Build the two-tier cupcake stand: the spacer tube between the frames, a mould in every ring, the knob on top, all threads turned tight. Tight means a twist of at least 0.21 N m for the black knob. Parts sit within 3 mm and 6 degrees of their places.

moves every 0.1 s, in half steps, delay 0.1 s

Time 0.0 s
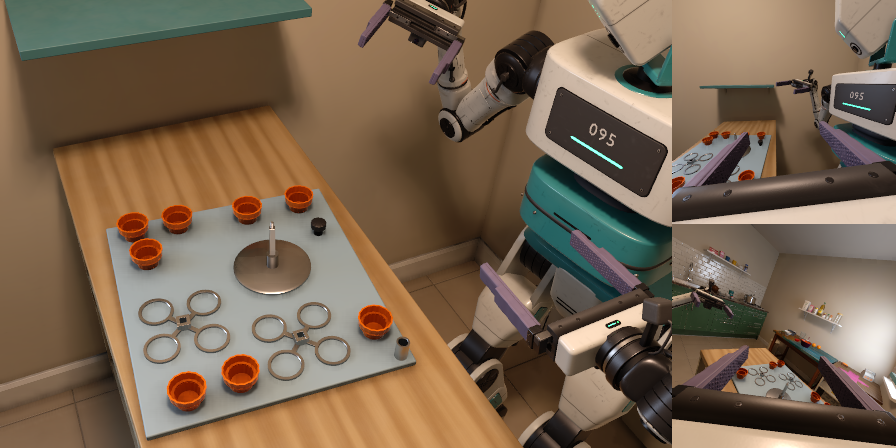C541 R533639519460507409411474537128e582706583 L572653417464507593592486537128e654692377

hold
B501500506
B504500521
R499500498 B507500537
L501500497 B508500544
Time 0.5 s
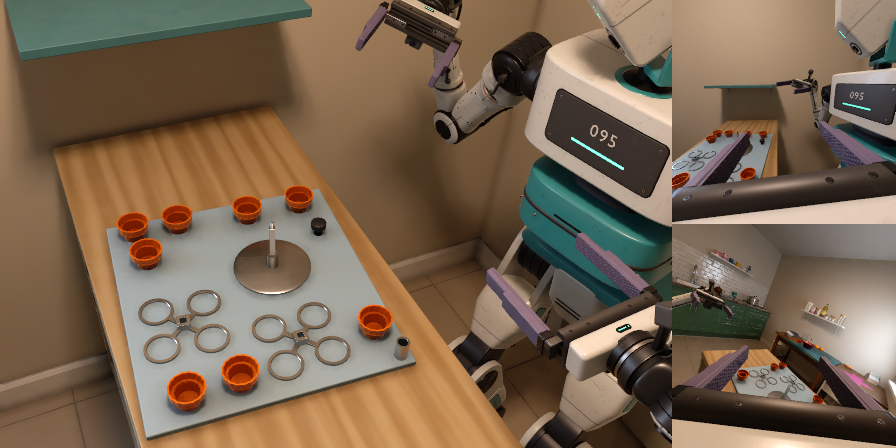C541 R531639512465507407409474532128e575706578 L575653412458507591589486542128e659692377

B508500540
B505500525
hold
L499500503
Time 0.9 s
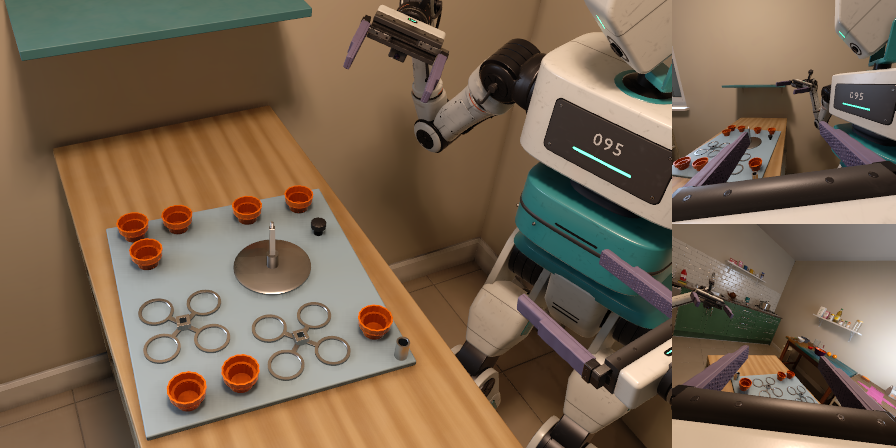C541 R528639501473507404407474525128e567706572 L580653406451507587586486550128e667692378

hold
R500500500
hold
hold
R468500493500502500460
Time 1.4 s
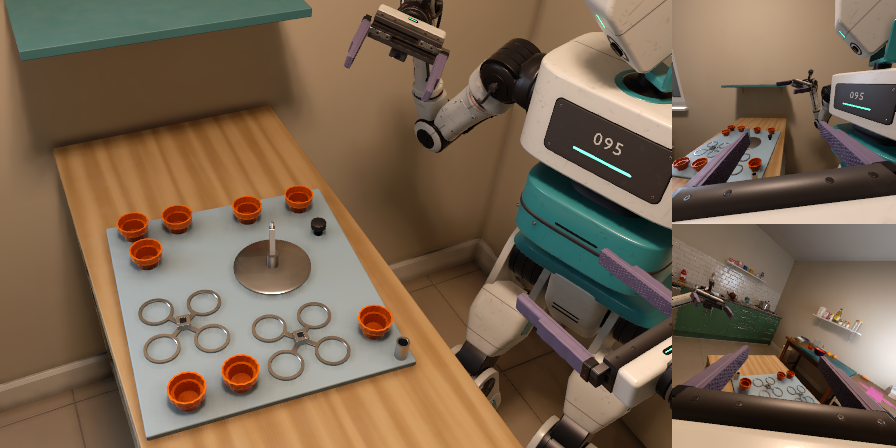C541 R528639502472507404407474525128e567706572 L580653406451507587586486549128e667692378

R436502481501502497460
R416508469502504496460
R406512459504508495500
R404516451505512493460
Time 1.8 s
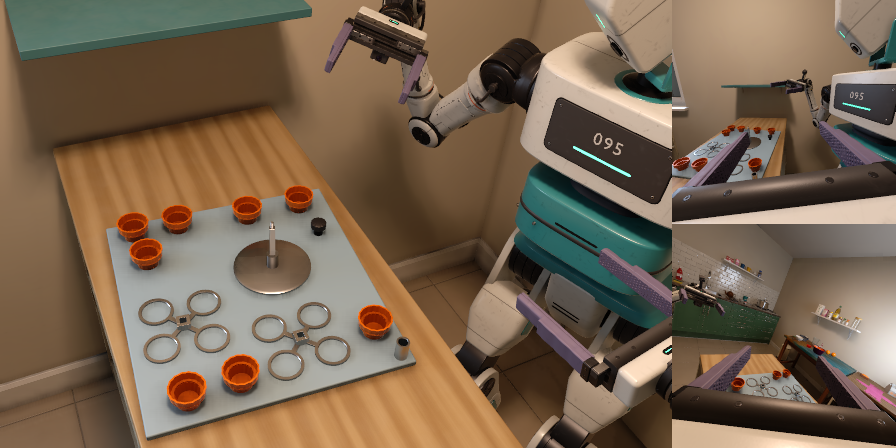C541 R514640497471509405407475526098e560701574 L580653406451507587586486549128e667692378

R409520444507512492460
R415524435507514492460
R420528428506514490469
R427530424506514490500
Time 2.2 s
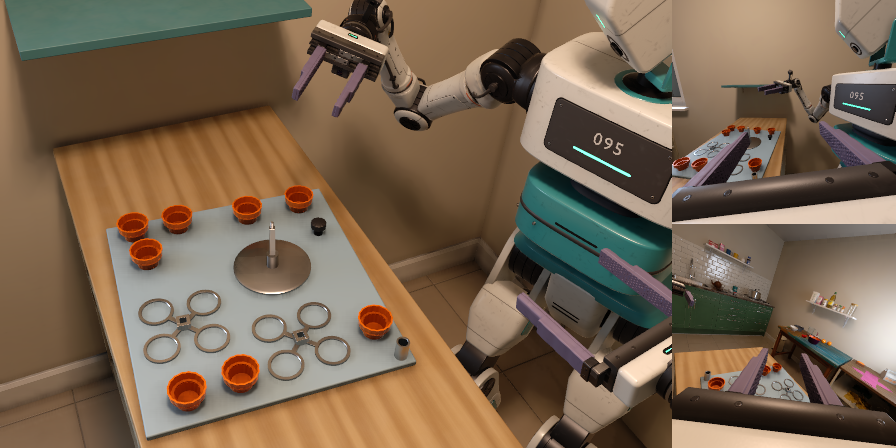C541 R495644484464516408408480533039e551692578 L580653406451507587586486549128e667692378

R434534420506516490500e448438513
R443538415506516490500
R453538416507516489500
R467532434506514490500
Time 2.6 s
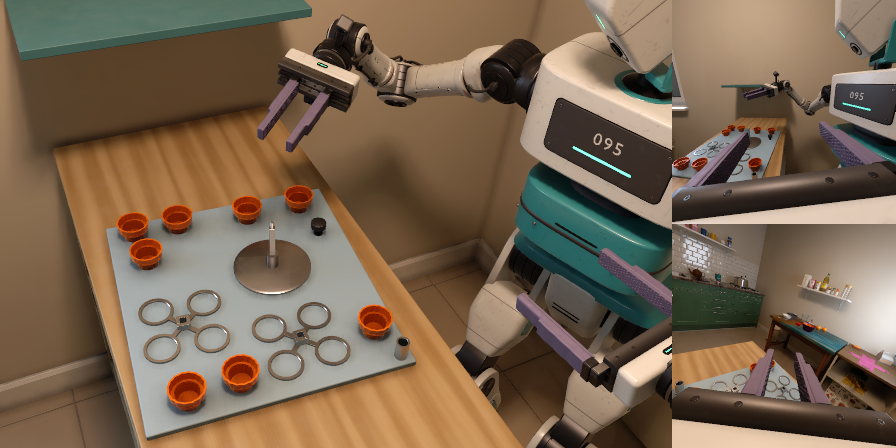C541 R481652466456524413410486541038e538677579 L580653406451507587586486549128e667692378

R482524453503510494500e464434497
R489520460503508494500e469428502
R490520462503508494500e467434491
R487522464503508494500e468468477
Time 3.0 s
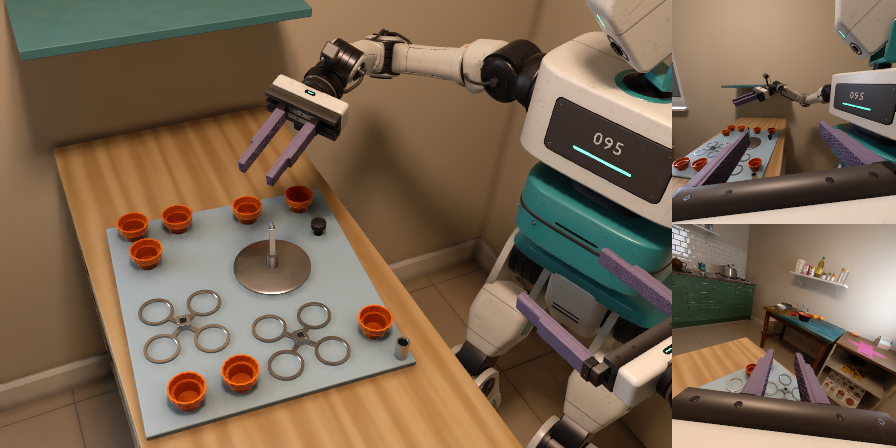C541 R477657457452529417412489547038e532665579 L580653406451507587586486549128e667692378

R489524465505510493500e468518456
R494528460505510493500e470558434
R498530455505510493500
R497534454507510492500
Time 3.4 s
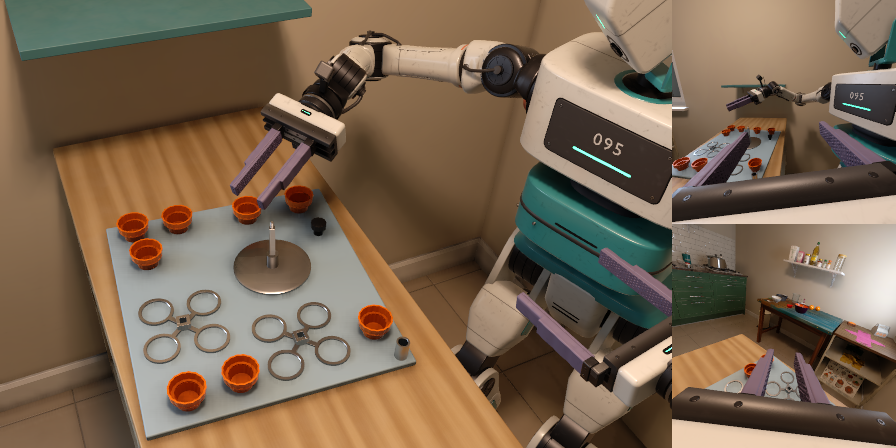C541 R474663447447535422416492554038e523671565 L580653406451507587586486549128e667692378

R502546446510516485500e472544406
R510560437512524481500e475544386
R518566442513526479500
R526566456513526479500
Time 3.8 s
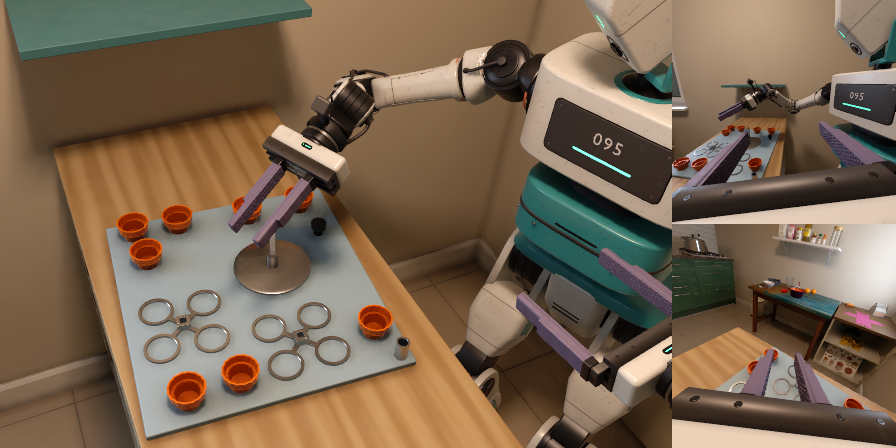C541 R475672437443545431422496563038e519678549 L580653406451507587586486549128e667692378

R530566472515526478500
R533566481515528478500
R536568491515528478500e507514434
R541570500513526479500e500498452
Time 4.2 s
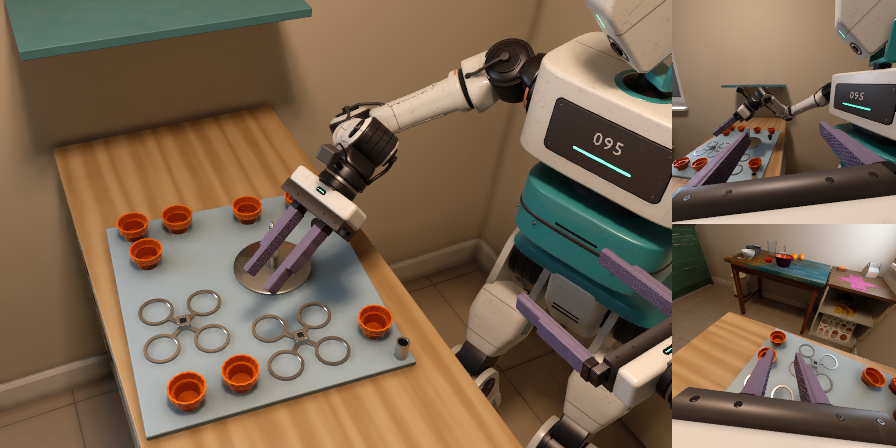C541 R482689429439563451438501579038e519685525 L580653406451507587586486549128e667692378

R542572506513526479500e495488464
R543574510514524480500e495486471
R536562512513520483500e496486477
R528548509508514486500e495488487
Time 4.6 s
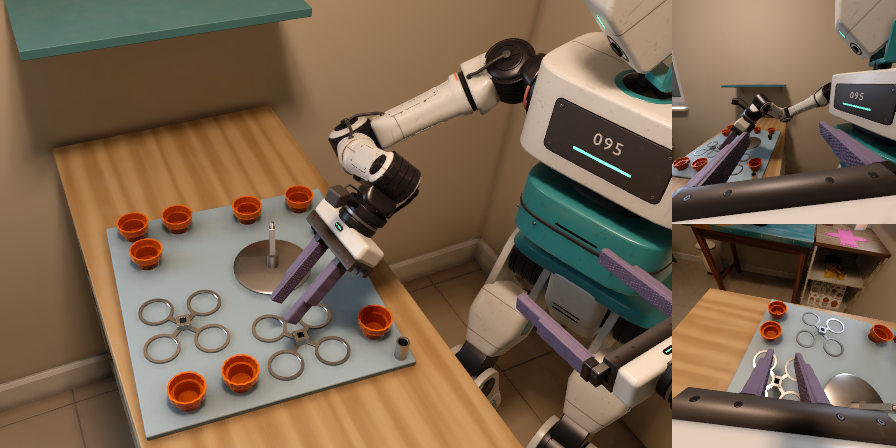C541 R491704430442576470455500589038e518682518 L580653406451507587586486549128e667692378

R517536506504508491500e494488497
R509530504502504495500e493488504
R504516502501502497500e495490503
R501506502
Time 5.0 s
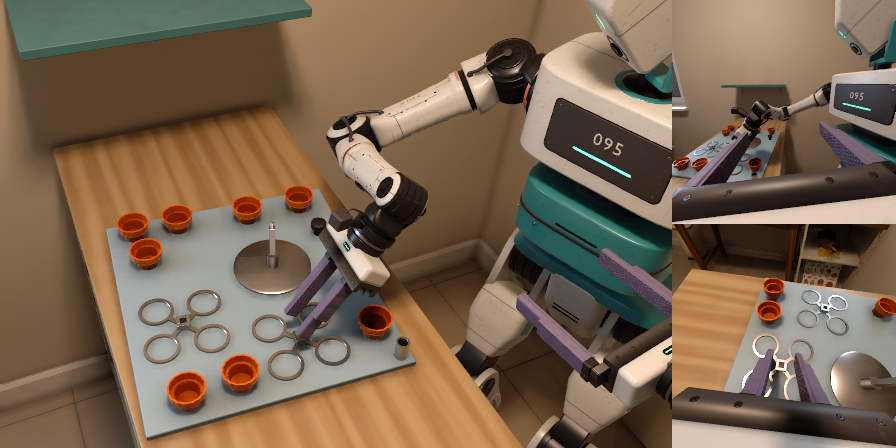C541 R495712432445580476460500592038e517680518 L580653406451507587586486549128e667692378

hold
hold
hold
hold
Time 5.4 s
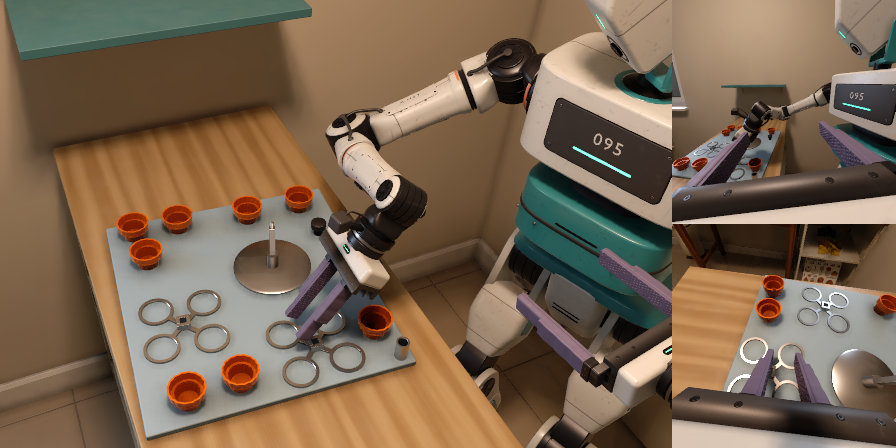C541 R495712432445580476460500592038e517680518 L580653406451507587586486549128e667692378

R502516499e498494504
R504530500e495490507
R503530501e494488506
R502522499500500500500e497492502
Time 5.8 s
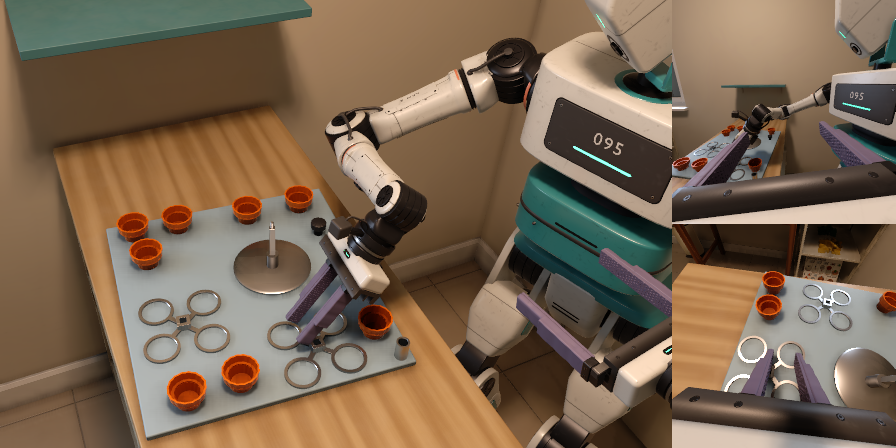C541 R495715432445580476460500592038e516679519 L580653406451507587586486549128e667692378

hold
hold
hold
R504506502502500499462
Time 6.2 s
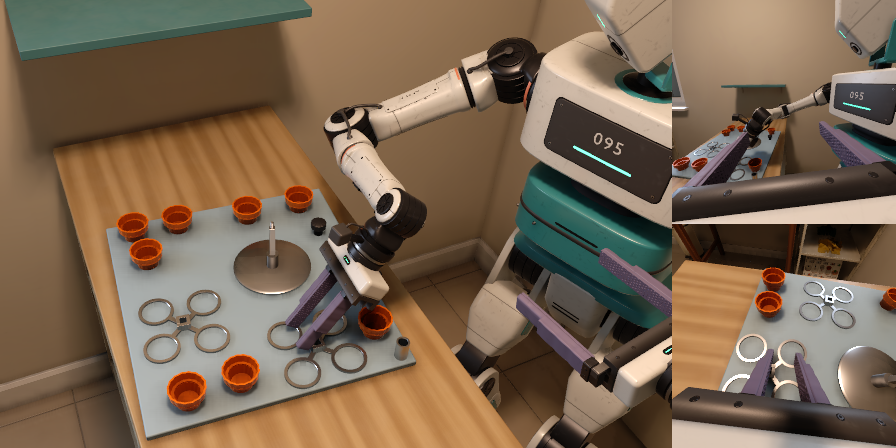C541 R495717431444579476461500592038e516678520 L580653406451507587586486549128e667692378

R504508502
hold
hold
hold
hold
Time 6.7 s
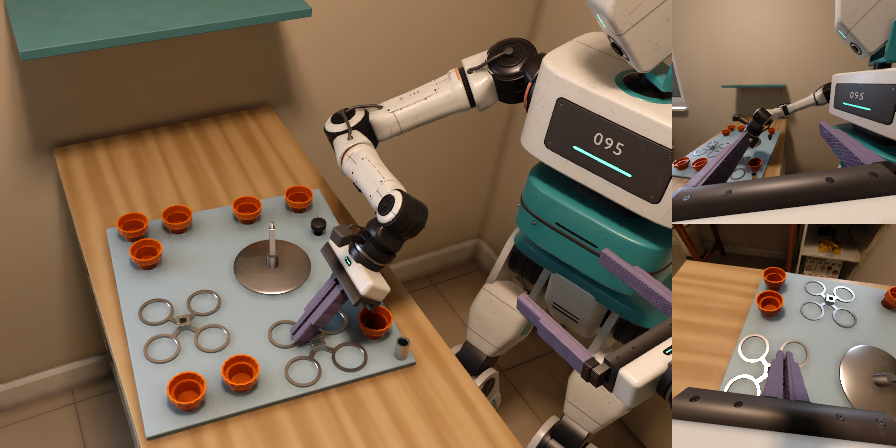C541 R495718431444579476461500592000e516678520 L580653406451507587586486549128e667692378

hold
hold
R504476500503500494500e492480491
R510450497506500490538e484456479
R524450486507500487500e487458468
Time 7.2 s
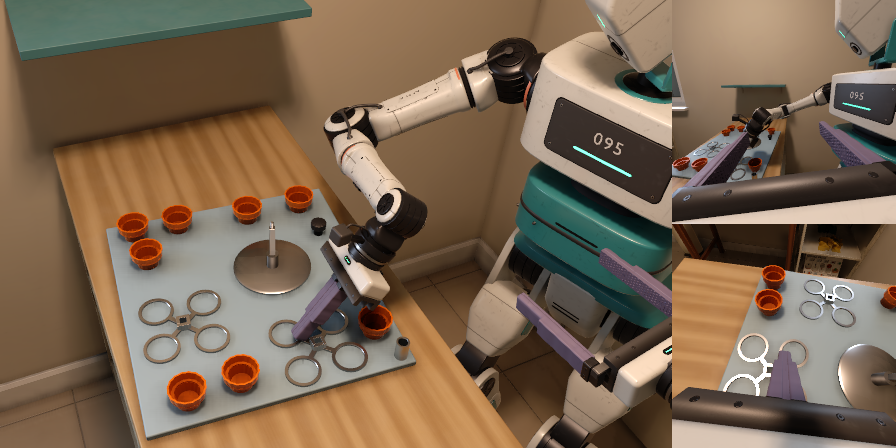C541 R496714431447581477461500592000e514673518 L580653406451507587586486549128e667692378

R538478481507500487500e495470464
R528506484504500491500e498480476
R510522494503500494500
R502518499
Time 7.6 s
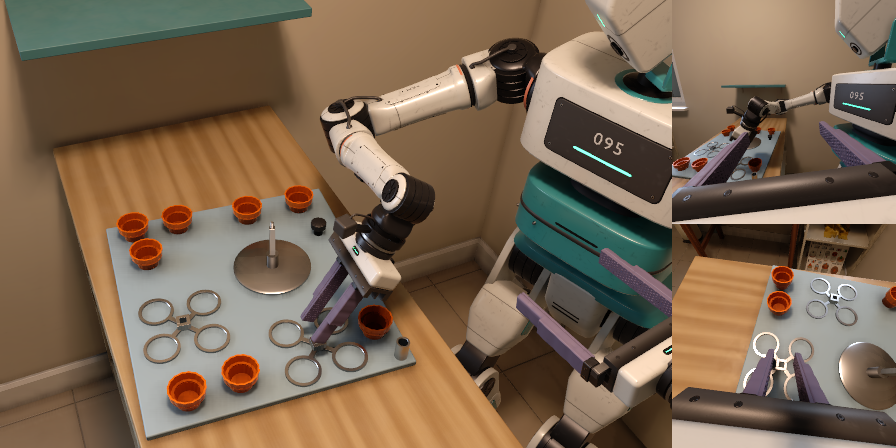C541 R501712428453586480461500592038e514669513 L580653406451507587586486549128e667692378

R502506499
hold
hold
R501514502
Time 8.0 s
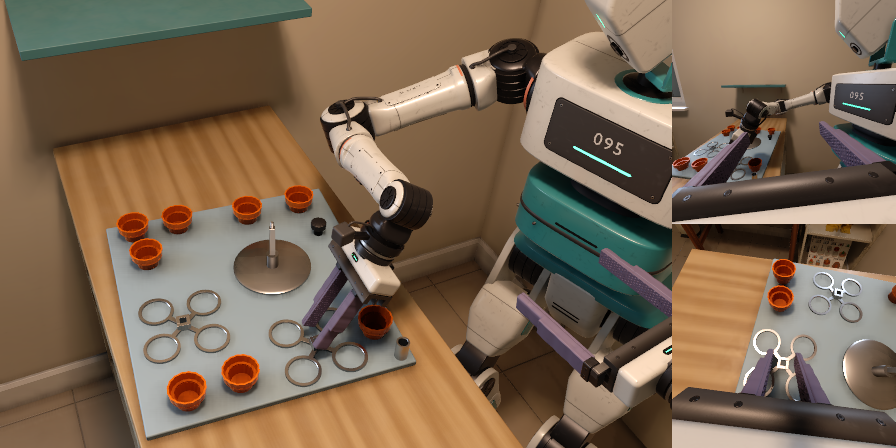C541 R502713428454587481461500592038e514669512 L580653406451507587586486549128e667692378

R501526502
R501526502
R500518500498500501462
R500510500
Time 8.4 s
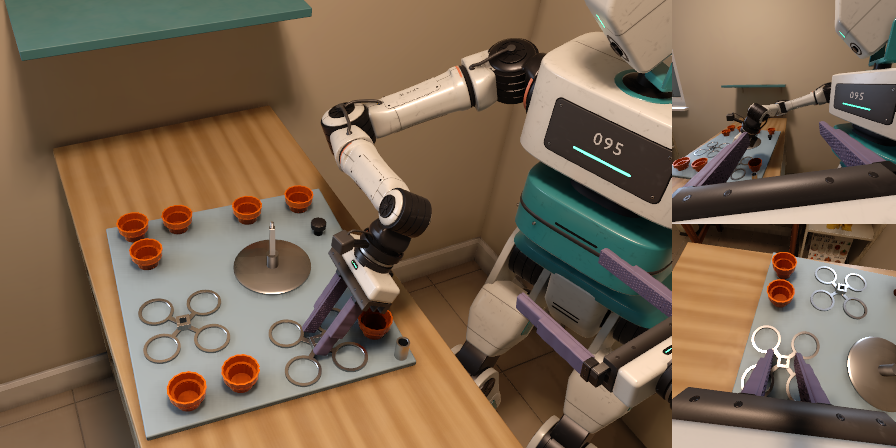C541 R502718428454587480461500592038e514672514 L580653406451507587586486549128e667692378

R500506500
hold
hold
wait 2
R497470506
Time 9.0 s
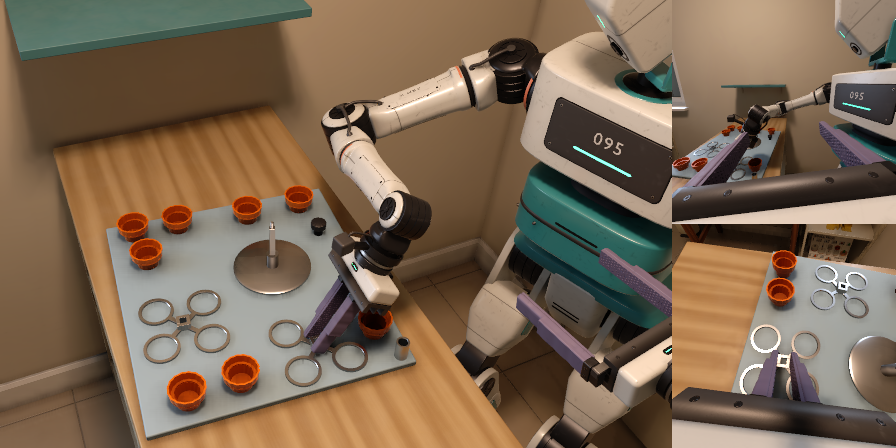C541 R502718429454586480461500592022e514672514 L580653406451507587586486549128e667692378

R492438514
R482420533500502500500
R473422554
R466428570500502500500
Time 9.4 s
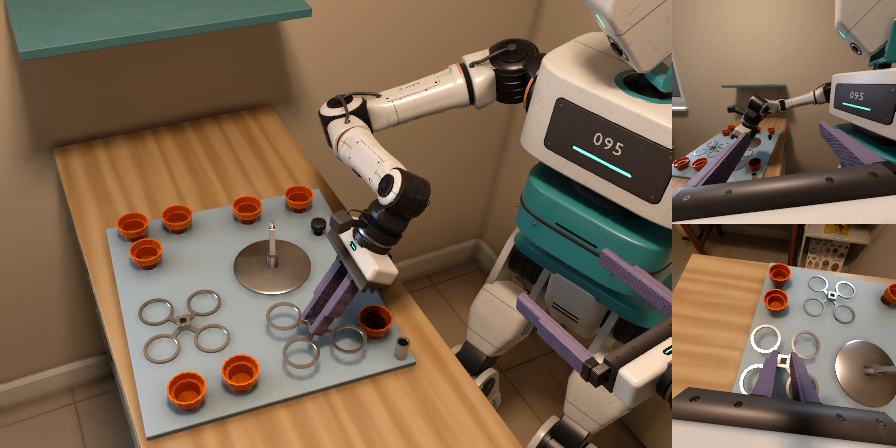C541 R499706434454586480461500592022e511665519 L580653406451507587586486549128e667692378

R462438579
R459446583502504499500
R458452584
R456456585500502500500
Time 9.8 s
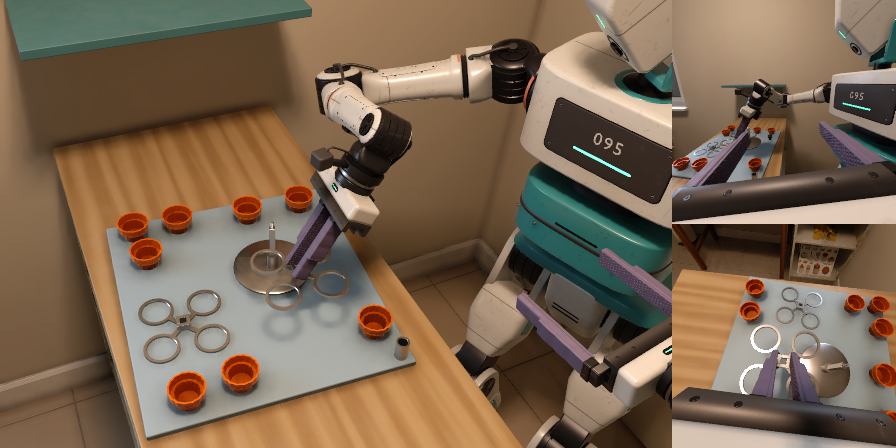C541 R491693451454587481463500593022e510659536 L580653406451507587586486549128e667692378

R457462586500502500500
R461476582
R465494573501502502500
R477514545501502502500
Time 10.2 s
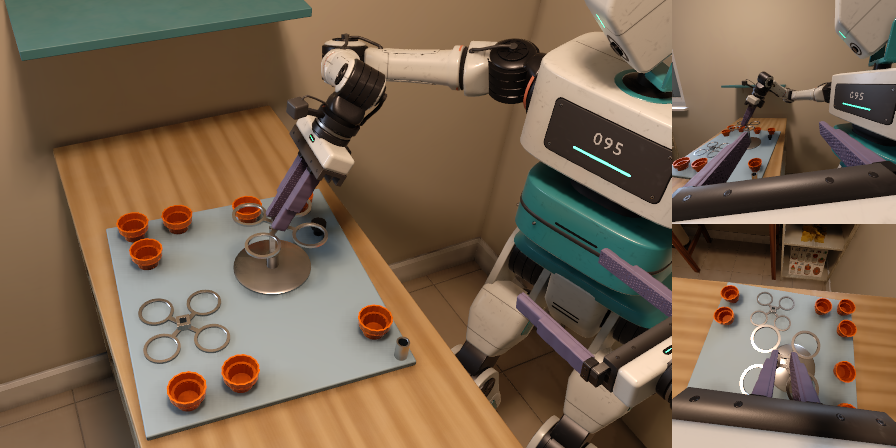C541 R483686467454587481463501593022e512655550 L580653406451507587586486549128e667692378

R491524517
R499518503
R500506500500502500500
hold
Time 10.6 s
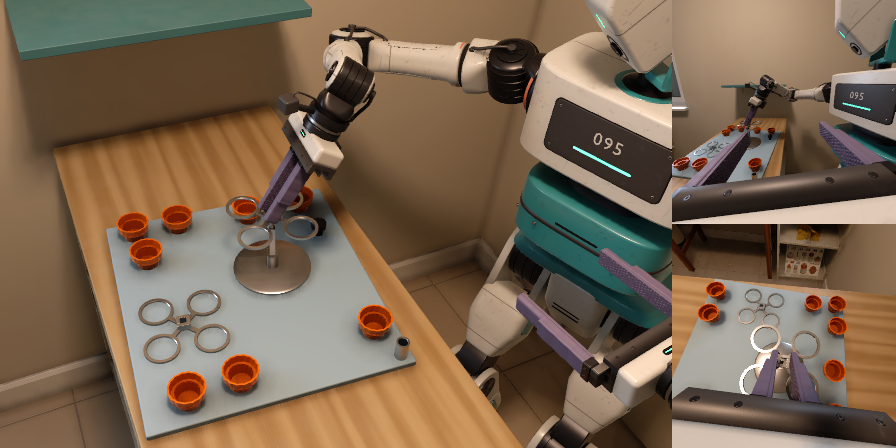C541 R480689473453586482464500593022e515655557 L580653406451507587586486549128e667692378

hold
R499506498
R499512498500498500500
R502520499
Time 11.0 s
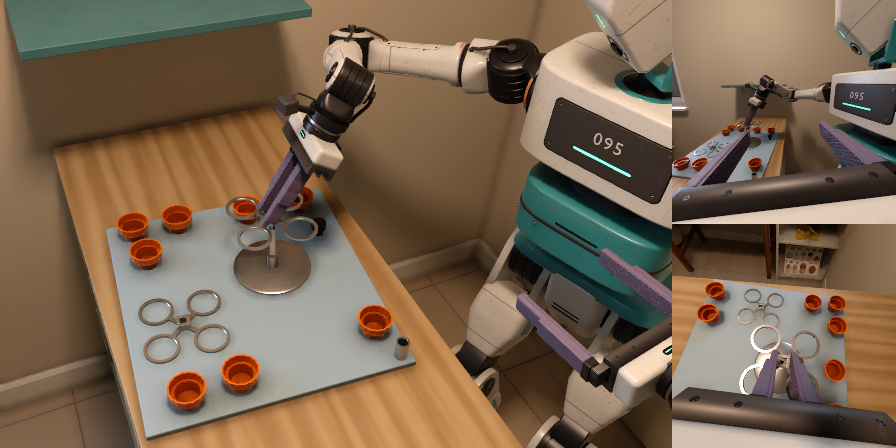C541 R480691473453587482465500594022e515656557 L580653406451507587586486549128e667692378

R502524499
R500524500
R500524500
R499520503
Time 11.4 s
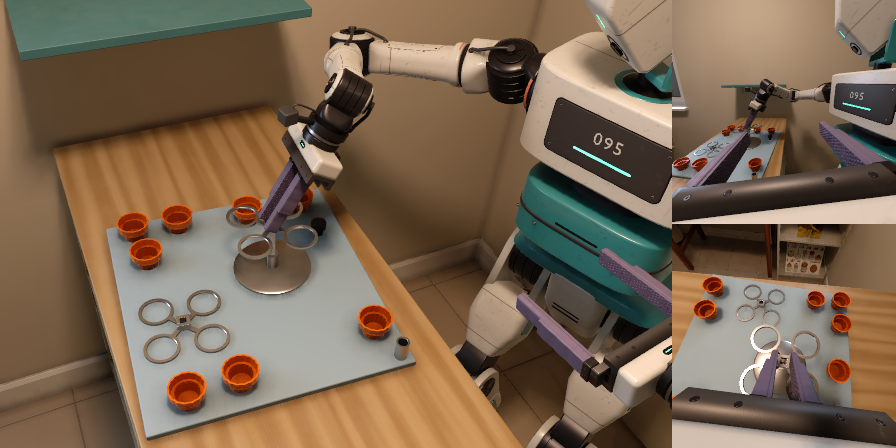C541 R480695473453586482464500593022e515656557 L580653406451507587586486549128e667692378

R498522504
hold
hold
R498508501
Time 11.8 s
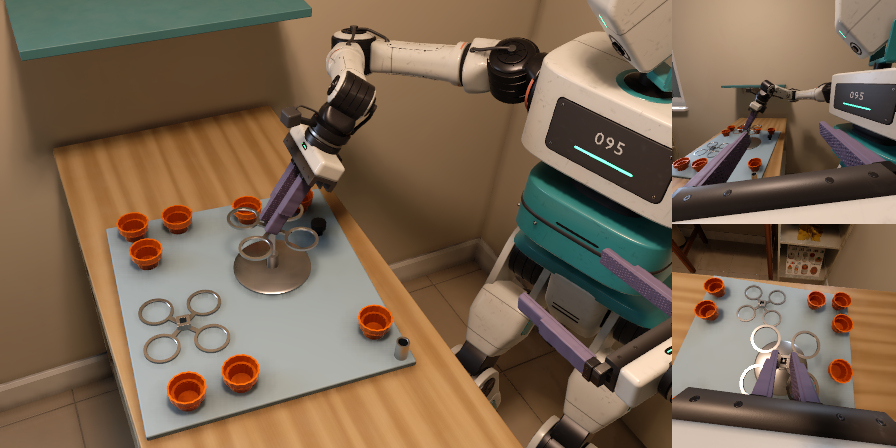C541 R480695473452586481464501593022e516657558 L581653406451507587586486549128e667692378

R498496501503502498500
R498494501502514499500
R499494503500526500500e489500467
R501496502500532500500
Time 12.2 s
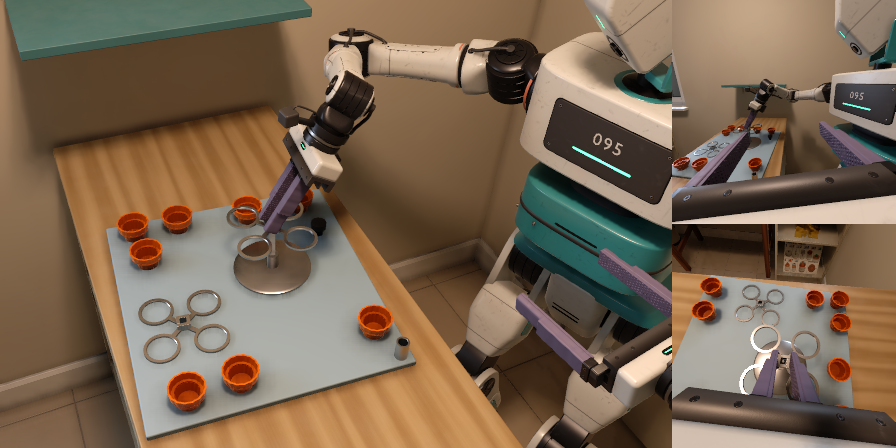C541 R480695473452587485471500596022e514657554 L580653406451507587586486549128e667692378

R498496501500530500500
R501498502500520500500
hold
R500500500
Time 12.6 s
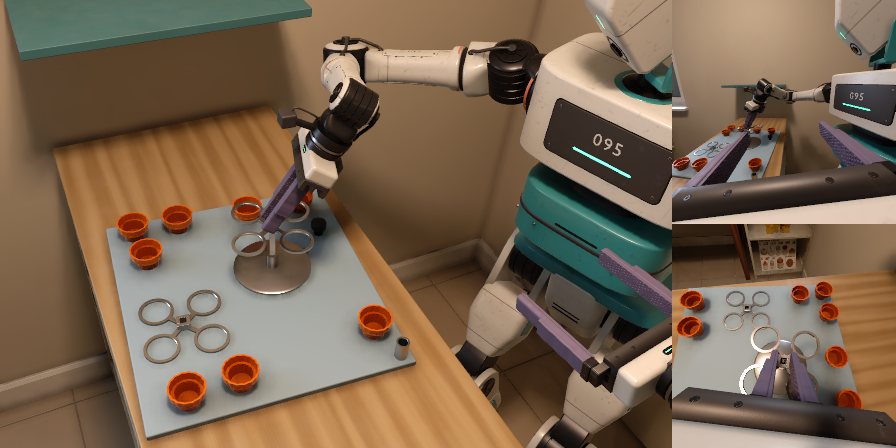C541 R480694473450587494488500599022e513658549 L580653406451507587586486549128e667692378

hold
hold
R500504500
R501510502
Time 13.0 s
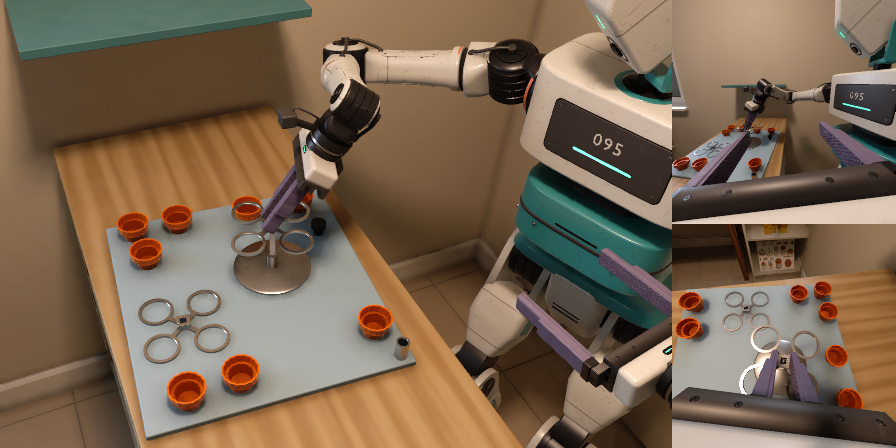C541 R480694473450587494489500599022e513658549 L580653406451507587586486549128e667692378

R501516502
R501518502
R500512500
hold
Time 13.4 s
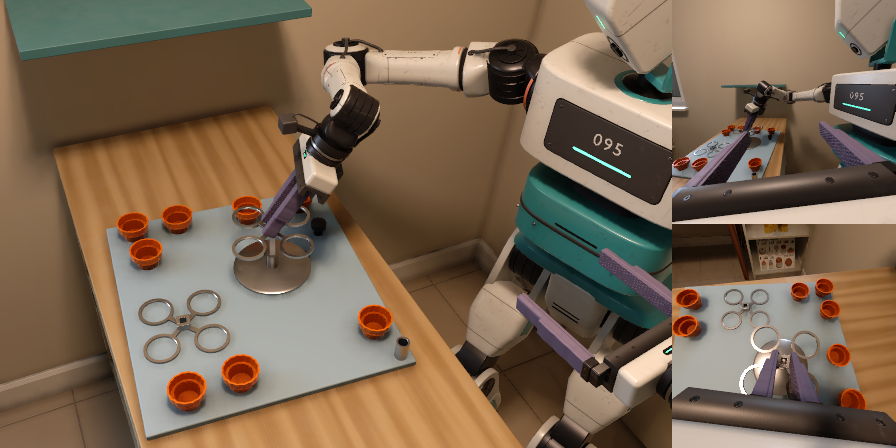C541 R480698473450587494488500599022e513659550 L580653406451507587586486549128e667692378

hold
hold
R500512500
R500528500
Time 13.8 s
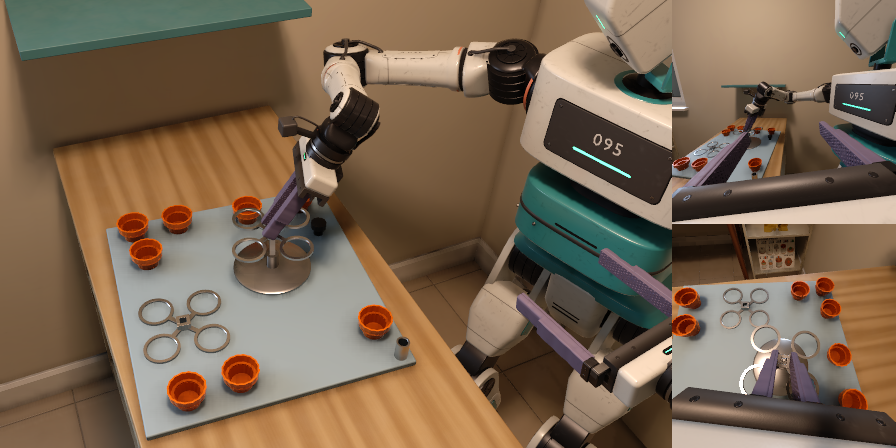C541 R480699473450587494488500599022e513659550 L580653406451507587586486549128e667692378

R500546500
R500554500
R500542500
R500524500500500500511
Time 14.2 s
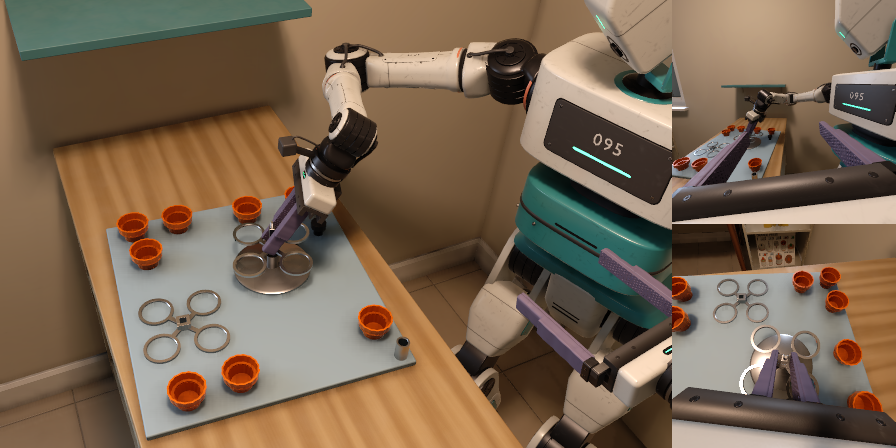C541 R480709473450586494488500599022e514662551 L580653406451507587586486549128e667692378

R500510500
R500506500
R500504500
hold
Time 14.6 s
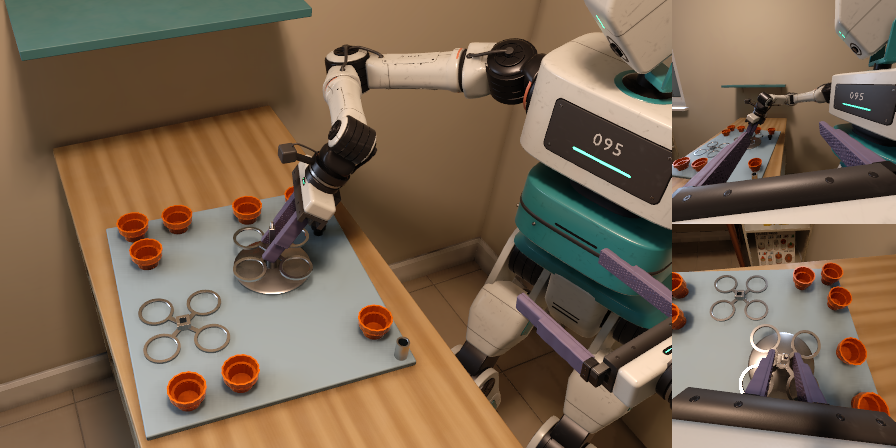C541 R480710473450586494489500599033e514663551 L580653406451507587586486549128e667692378

hold
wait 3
R500468500
R501432497500498500500
R510410490502490499500
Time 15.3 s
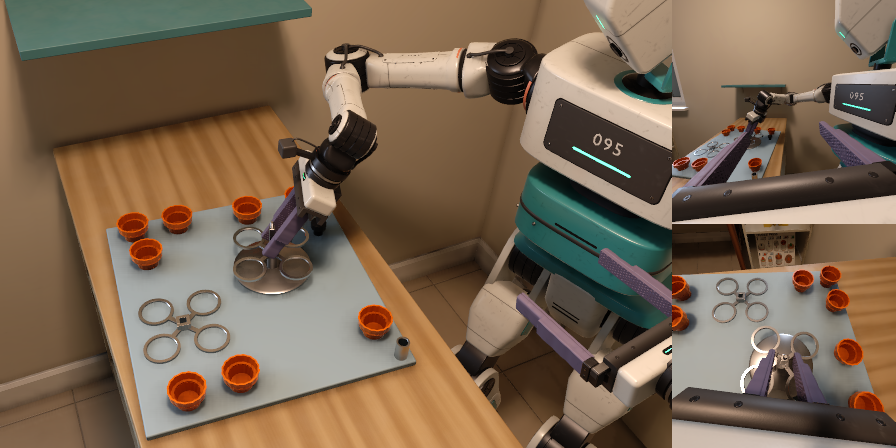C541 R480703473450586494488500599033e514661551 L580653406451507587586486549128e667692378

R523410480501484497500
R548432459501478497500
R570462440502476499505e485480449
R580490430500476500500e487476448
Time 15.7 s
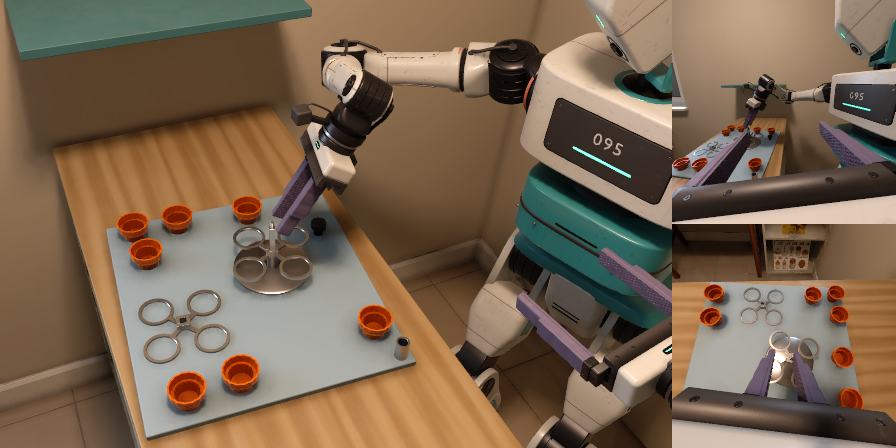C541 R490688465453587487473499596033e511656543 L580653406451507587586486549128e667692378

R583508428499476498500e489474444
R584522429501474497500e492484445
R582528430501474497500e497502437
R582532430499474498500e501514433
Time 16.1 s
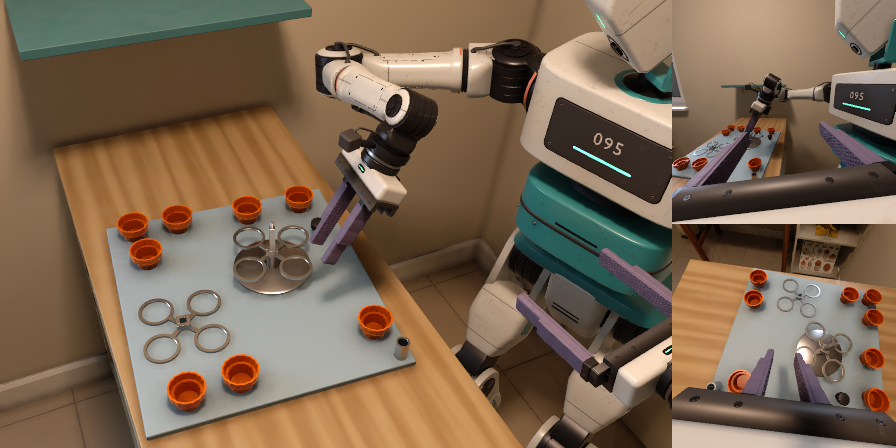C541 R506691451456587480457499590038e509653533 L580653406451507587586486549128e667692378

R581534431499476498500e503518432
R581534431501476497500
R581534431501474497500
R578538435499474498500
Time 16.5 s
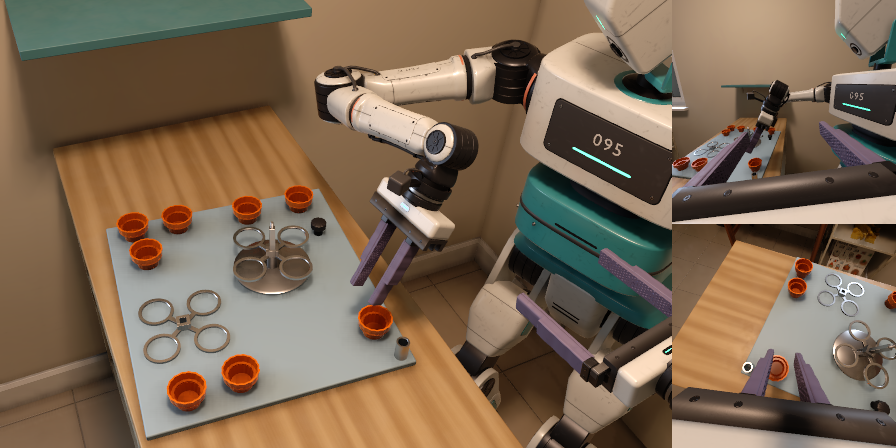C541 R524699436461588473441499581038e510656518 L580653406451507587586486549128e667692378

R571540444499478498500
R547538462499484498500
R521532481
R506518494500496500500
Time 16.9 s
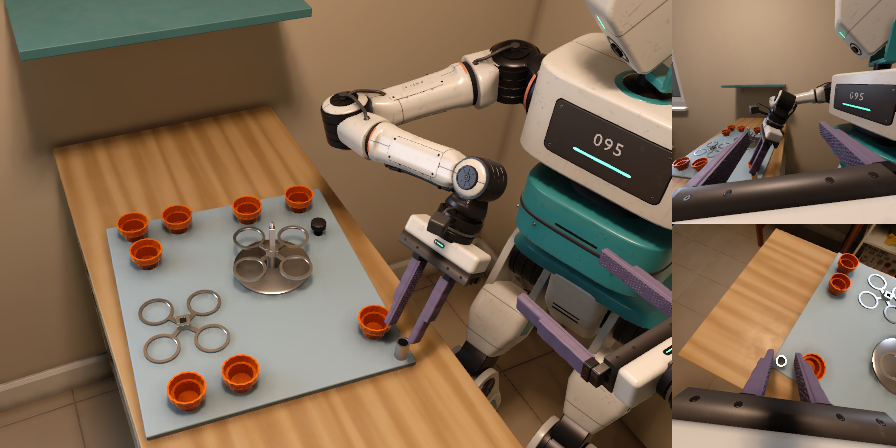C541 R536708425466588467430500572038e513662505 L580653406451507587586486549128e667692378

hold
R498500501
hold
hold
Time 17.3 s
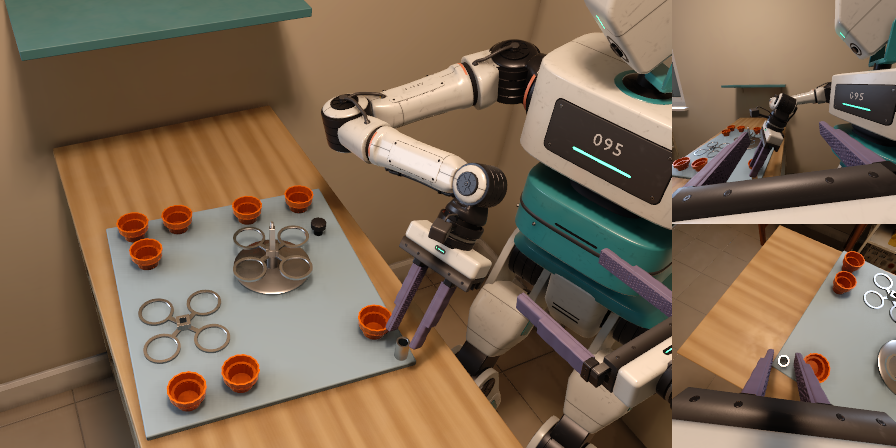C541 R537708425467588467430500571038e513662505 L580653406451507587586486549128e667692378

hold
R500514500
R498528501
R498532501500502500500
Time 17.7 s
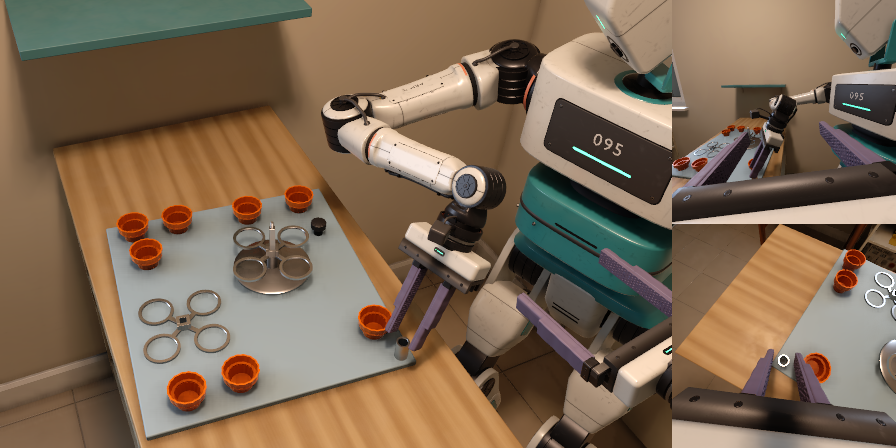C541 R536711425467588467430500571038e514664506 L580653406451507587586486549128e667692378

R500530500
R500522500
R500512500500500500462
R500506500
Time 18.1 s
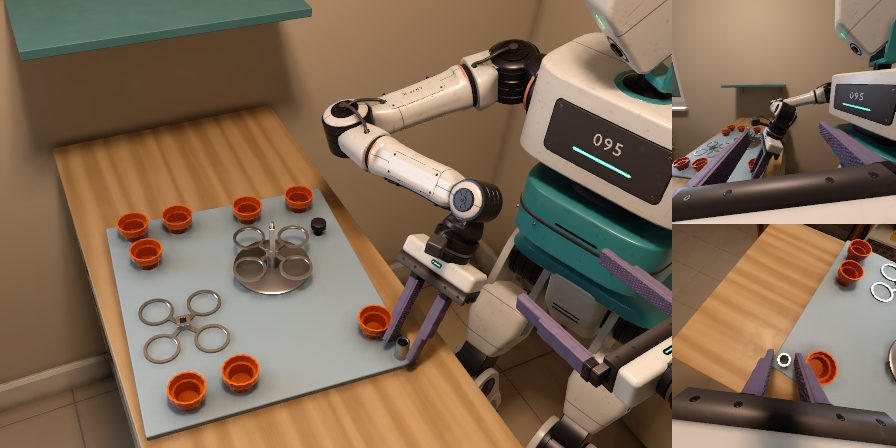C541 R536716425466588468430500572038e514666506 L580653406451507587586486549128e667692378

hold
hold
hold
hold
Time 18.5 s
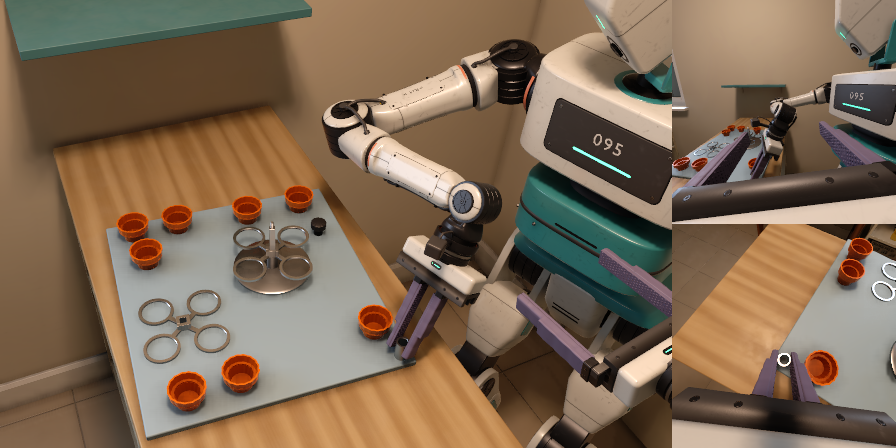C541 R536716425466588468430500572021e514666506 L580653406451507587586486549128e667692378

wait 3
R492468507
R480436518500502500500
R458426535500504500500
R440434552500504500500
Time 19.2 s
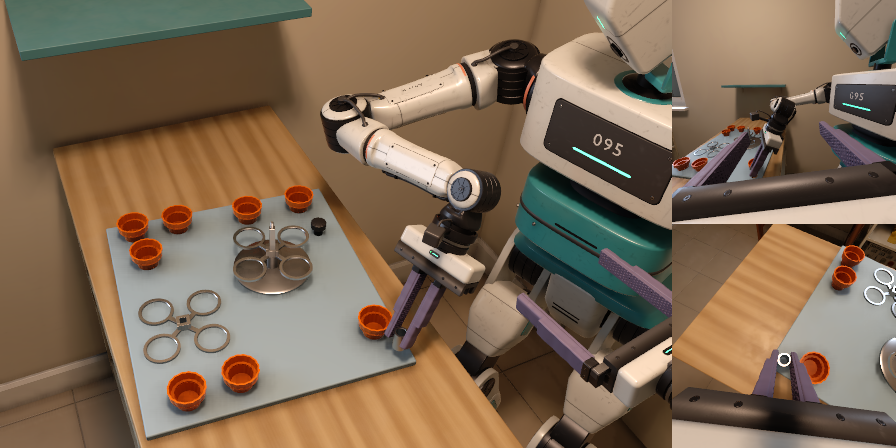C541 R533708428466588468431500572021e512661511 L580653406451507587586486549128e667692378

R427444562500504500500
R422454565500506500500
R420462566500506500500e494468595
R419466569500506500500e501474596
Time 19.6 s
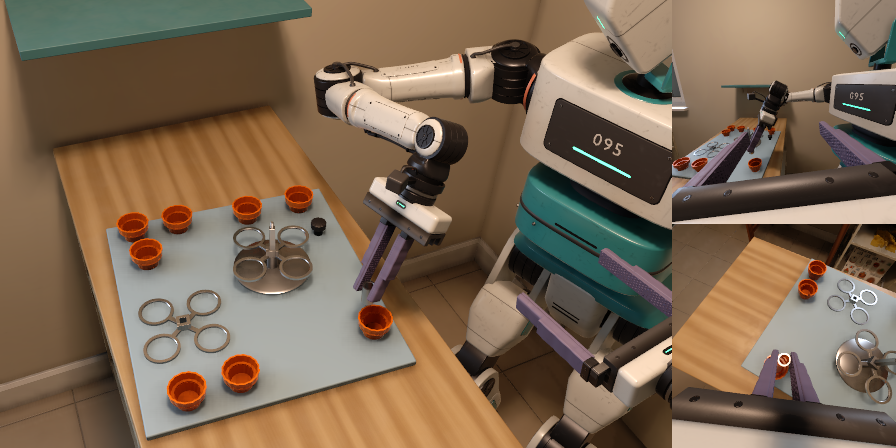C541 R517696441465588468433501575021e509655531 L580653406451507587586486549128e667692378

R419468571501506502500e508480592
R418472570501506502500e514482586
R417472568
R416476571502504499500
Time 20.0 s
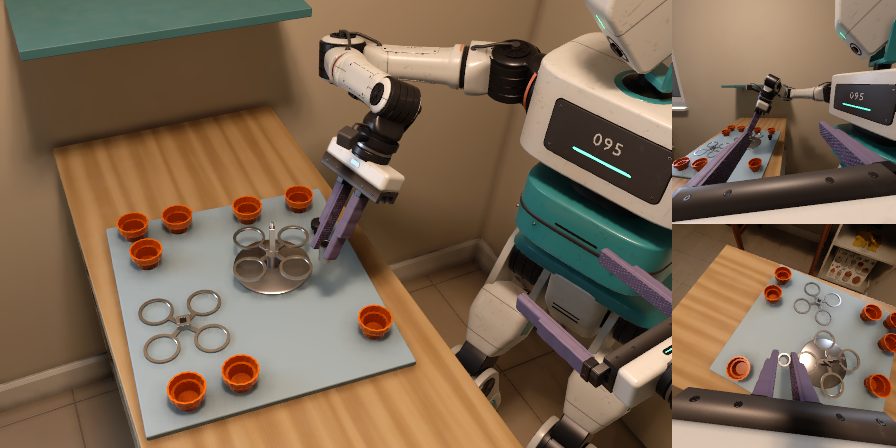C541 R500689457464588470436500577021e512650550 L580653406451507587586486549128e667692378

R418478570500506500500
R425484563501506502500
R449500545501504502500
R473514522
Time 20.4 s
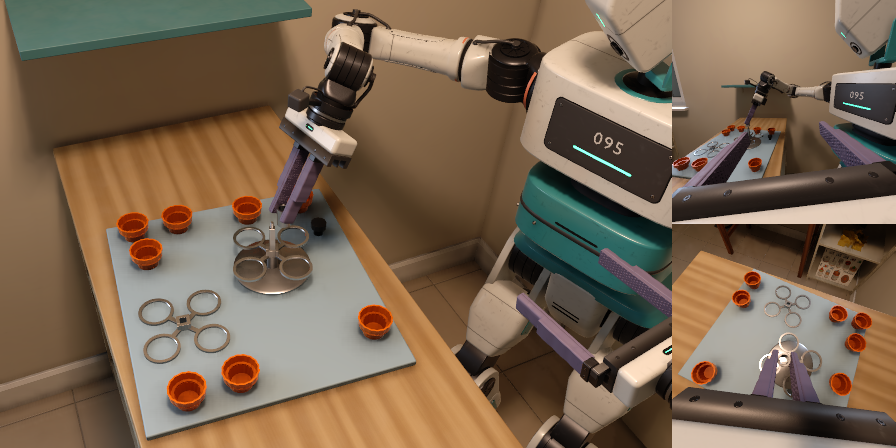C541 R484685470463588471439500579021e516649560 L580653406451507587586486549128e667692378

R491514508
hold
hold
hold
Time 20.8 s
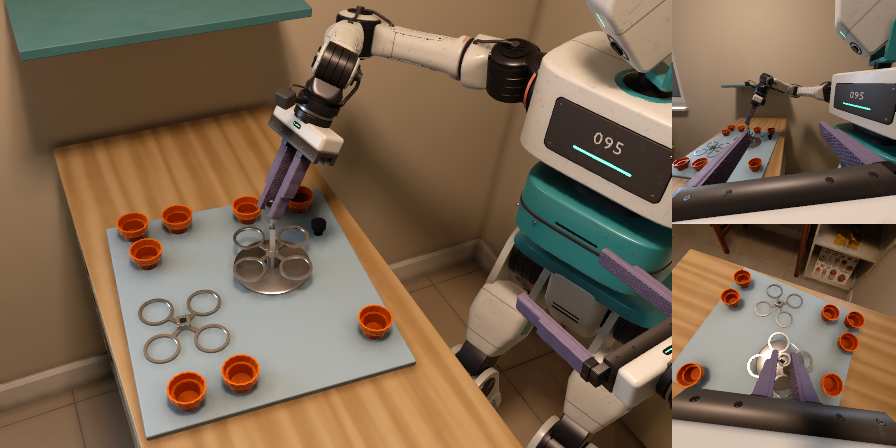C541 R481688473463588472439500579021e517649563 L580653406451507587586486549128e667692378

R502506499
R501514497
R501522497
R502524499
